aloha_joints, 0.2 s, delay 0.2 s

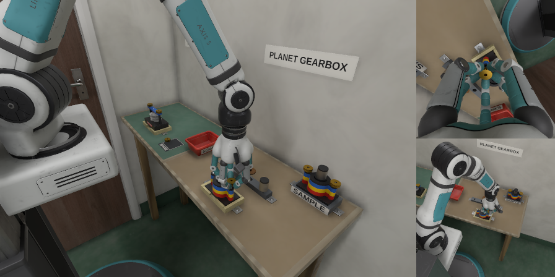R joints 26 25 126 0 29 -120, 430 -183 92, -1 0 -100, -6 100 0, 21, tips 0 -18 146, 17 -6 146, 11 15 146, -11 15 146, -18 -6 146. Torso joints 706. Base. Camera 106 -549 511, 49 72 -50, 82 -57 -2
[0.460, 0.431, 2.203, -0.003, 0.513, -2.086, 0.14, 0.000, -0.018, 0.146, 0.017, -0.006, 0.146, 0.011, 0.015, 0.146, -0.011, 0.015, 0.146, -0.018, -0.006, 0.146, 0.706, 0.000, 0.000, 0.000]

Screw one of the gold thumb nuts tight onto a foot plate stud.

[0.461, 0.452, 2.201, -0.003, 0.492, -2.086, 0.04, 0.000, -0.011, 0.142, 0.007, -0.002, 0.140, 0.005, 0.007, 0.140, -0.005, 0.006, 0.140, -0.008, -0.003, 0.141, 0.706, 0.000, 0.000, 0.000]
